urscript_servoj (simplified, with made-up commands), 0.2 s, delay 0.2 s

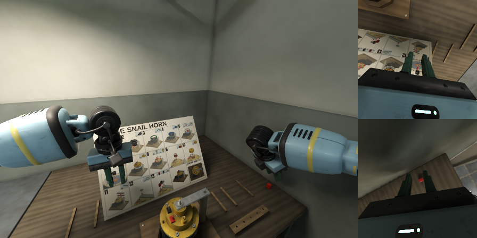R joints 131 37 -112 74 -105 92 117, 636 -393 69, 9 -51 -85, -99 -16 -1, 30. L joints 131 38 -91 94 -80 96 -101, 536 199 138, -1 1 -100, -39 92 1, 23. Torso joints 373. Base. Camera 220 0 465, 94 0 -34, 0 -100 0
right: servoj([2.2910, 0.6428, -1.9531, 1.2849, -1.8350, 1.6104, 2.0418])
right: rq_move(186)
left: servoj([2.2888, 0.6708, -1.5802, 1.6478, -1.4014, 1.6824, -1.7582])
left: rq_move(202)
set_torso([0.373])
set_base([0.000, 0.000, 0.0000])

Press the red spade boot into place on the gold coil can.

right: servoj([2.2930, 0.6751, -1.9723, 1.3561, -1.8599, 1.5555, 1.9888])
left: servoj([2.2906, 0.6695, -1.5799, 1.6486, -1.4009, 1.6829, -1.7556])
